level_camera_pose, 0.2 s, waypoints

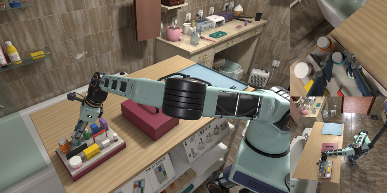R -304 615 569, -51 85 -11, -20 1 98, 31. Base. Camera 706, -2 60 80, 100 3 0
R424654392449585489480501598031 B500500500

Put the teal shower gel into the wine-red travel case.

R424654392449585489480501598046
